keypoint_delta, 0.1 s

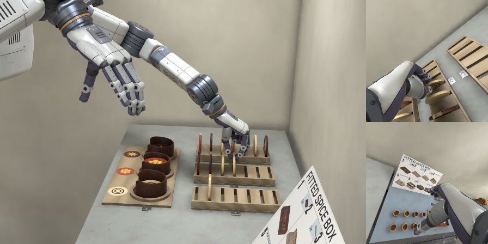R -123 295 937, 0 100 0, 90 0 -44, 96, tips 15 -12 123, 21 106 124, 4 106 125, -13 107 122, -28 104 102. L 170 633 1498, 0 100 0, -100 0 6, 4, tips 15 -36 124, 24 -55 125, 6 -55 125, -10 -40 65, -21 -39 60. Base. Camera 1511, 1 33 94, 100 -2 0

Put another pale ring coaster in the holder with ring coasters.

R500500500 L500499500504500500496500500t502484495i499506498m500506497r500500497l501500497
